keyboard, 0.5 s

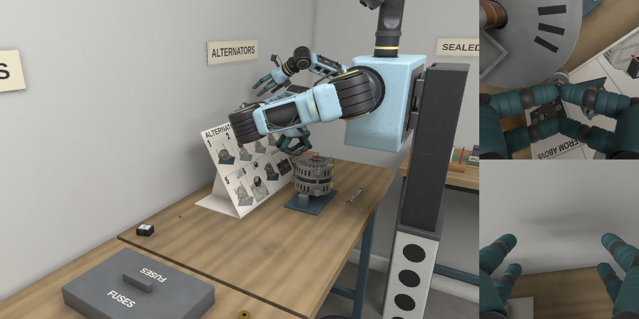R 108 235 1548, -62 61 50, 63 0 78, 87, tips 19 -52 131, 19 52 131, -19 52 131, -19 -52 131. L 187 422 1203, -3 100 8, -95 -1 -32, 0, tips 19 8 109, 19 -9 109, -19 -6 108, -19 6 108. Base. Camera 565, 0 34 94, 100 0 0

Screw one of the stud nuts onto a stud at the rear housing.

R> x1 L> d20 f1 s4 e63 x1 thumb 0 -7 -7 index 0 9 -9 middle 0 10 -9 ring 0 -10 -9
